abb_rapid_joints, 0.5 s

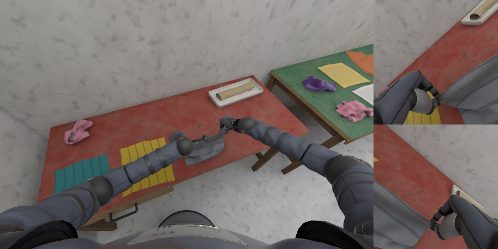R joints 41 40 -70 82 35 -37 32, 576 -197 909, 2 1 -100, 94 35 2, 0, tips 14 38 124, 17 48 125, 6 45 63, -10 43 56, -22 42 51. L joints 26 12 -63 88 -9 -83 79, 491 29 909, 1 1 -100, -95 -30 -1, 0, tips 14 -39 124, 17 -49 125, 7 -45 63, -10 -43 56, -22 -41 51. Torso joints 905. Base. Head 0 54. Camera 123 0 1607, 58 0 -81, 0 -100 0
T_ROB_R: MoveAbsJ [40.8,40.3,-69.9,81.6,35.3,-37.0,32.3], vmax, fine, tool0;
T_ROB_R: g_MoveTo 0.0;
T_ROB_R: Set_thumb [13.6,37.9,123.9];
T_ROB_R: Set_index [17.4,48.1,124.7];
T_ROB_R: Set_middle [6.4,45.2,62.6];
T_ROB_R: Set_ring [-9.7,42.7,56.0];
T_ROB_R: Set_little [-21.9,41.5,50.7];
T_ROB_L: MoveAbsJ [26.0,11.7,-62.9,88.5,-8.8,-83.2,79.4], vmax, fine, tool0;
T_ROB_L: g_MoveTo 0.0;
T_ROB_L: Set_thumb [13.8,-38.6,124.0];
T_ROB_L: Set_index [17.0,-49.2,125.0];
T_ROB_L: Set_middle [6.6,-44.7,62.8];
T_ROB_L: Set_ring [-10.0,-42.8,55.8];
T_ROB_L: Set_little [-21.7,-41.4,51.1];
Set_torso [904.8];
Set_base [0.0,0.0,0.0];
Set_head [0.0,54.3];

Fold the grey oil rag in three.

T_ROB_R: MoveAbsJ [42.1,35.3,-70.9,72.5,37.3,-33.6,28.9], vmax, fine, tool0;
T_ROB_R: Set_thumb [19.9,75.1,104.1];
T_ROB_R: Set_index [24.3,13.2,101.7];
T_ROB_R: Set_middle [6.5,45.0,62.8];
T_ROB_R: Set_ring [-9.8,42.2,56.2];
T_ROB_R: Set_little [-21.5,41.4,50.9];
T_ROB_L: MoveAbsJ [27.0,11.0,-62.2,81.8,-8.4,-77.6,79.4], vmax, fine, tool0;
T_ROB_L: Set_thumb [19.6,-75.0,104.1];
T_ROB_L: Set_index [24.8,-13.4,101.3];
T_ROB_L: Set_middle [6.5,-44.0,63.4];
T_ROB_L: Set_ring [-10.1,-43.1,55.6];
T_ROB_L: Set_little [-21.3,-41.4,51.1];
Set_base [-0.2,0.0,0.0];
Set_head [-0.1,54.3];
